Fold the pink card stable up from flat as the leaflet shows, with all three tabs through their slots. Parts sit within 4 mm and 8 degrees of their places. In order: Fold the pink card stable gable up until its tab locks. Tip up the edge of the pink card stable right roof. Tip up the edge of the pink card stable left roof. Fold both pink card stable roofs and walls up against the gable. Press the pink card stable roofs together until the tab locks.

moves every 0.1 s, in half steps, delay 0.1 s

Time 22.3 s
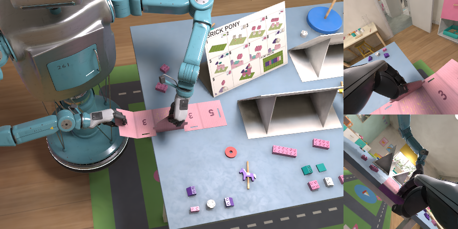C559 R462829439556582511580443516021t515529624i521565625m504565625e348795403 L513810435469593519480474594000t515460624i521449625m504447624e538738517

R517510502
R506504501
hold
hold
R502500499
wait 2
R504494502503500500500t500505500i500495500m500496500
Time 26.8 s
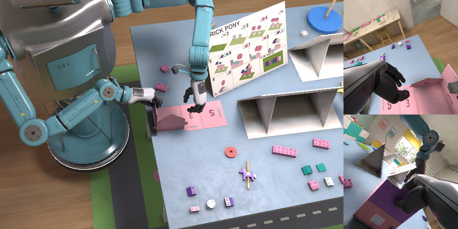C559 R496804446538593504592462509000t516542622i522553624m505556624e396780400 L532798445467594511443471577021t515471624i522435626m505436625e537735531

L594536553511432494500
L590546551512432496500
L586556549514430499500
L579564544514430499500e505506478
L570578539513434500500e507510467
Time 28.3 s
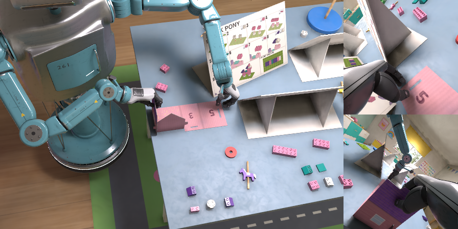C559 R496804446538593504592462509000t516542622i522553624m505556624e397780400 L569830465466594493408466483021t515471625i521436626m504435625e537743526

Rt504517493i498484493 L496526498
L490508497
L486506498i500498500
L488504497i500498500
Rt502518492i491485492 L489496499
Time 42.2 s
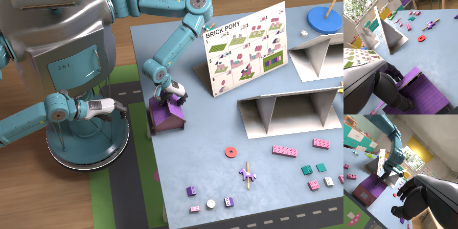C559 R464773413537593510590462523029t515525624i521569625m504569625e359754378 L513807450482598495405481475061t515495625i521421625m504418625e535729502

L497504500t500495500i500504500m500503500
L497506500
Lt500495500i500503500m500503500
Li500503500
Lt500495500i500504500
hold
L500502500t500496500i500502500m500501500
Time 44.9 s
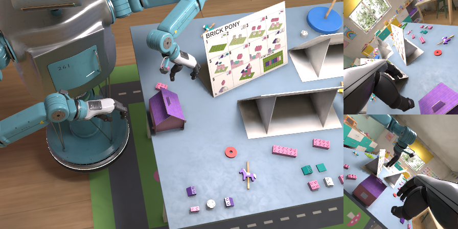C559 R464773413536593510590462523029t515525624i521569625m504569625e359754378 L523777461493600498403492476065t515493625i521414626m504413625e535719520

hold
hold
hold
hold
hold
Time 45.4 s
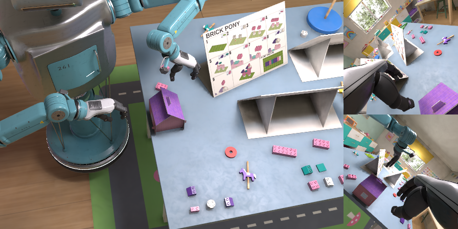C559 R464773413537593510590462523029t515525624i521569625m504569625e359754378 L523777461493600498403492476065t515493625i521414626m504413625e535719520

done
